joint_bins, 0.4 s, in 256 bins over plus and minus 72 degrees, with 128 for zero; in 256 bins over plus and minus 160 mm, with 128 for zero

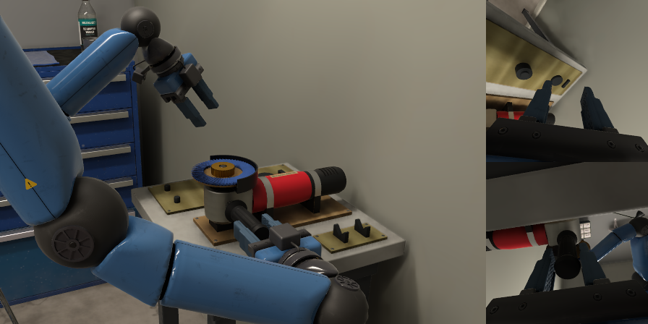R joints 20 18 54 84 -109 -111, 494 -146 56, 0 100 0, -100 0 -4, 39. L joints -1 6 123 0 -93 -60, 553 205 149, 58 -1 -82, 72 48 50, 46. Torso joints 741. Base. Camera 157 -781 449, 41 83 -36, 90 -44 2

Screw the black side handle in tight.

128 128 129 128 128 51 106 128 128 128 128 128 128 125 128 128 128 128
